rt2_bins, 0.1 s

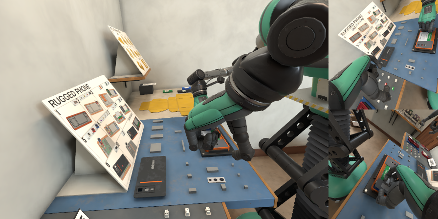R 315 -186 27, -11 -3 -99, -2 100 -3, 14, tips 18 26 107, 17 66 108, 6 44 68, -10 41 60, -21 40 54. L 402 201 164, -11 -11 -99, -75 66 1, 36, tips 15 -12 112, 15 -82 113, 6 -43 74, -10 -40 66, -22 -40 59. Base. Camera 485 481 349, 2 -95 -32, -100 1 -8

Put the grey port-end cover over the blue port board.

0 128 128 126 128 126 130 226 128 128 128 128 128 128 128 128 128 128 128 128 128 128 128 128 128 128 128 128 128 159 128 128 128 128 128 128 128 128 128 128 128 128 128 128 128 128 128 128
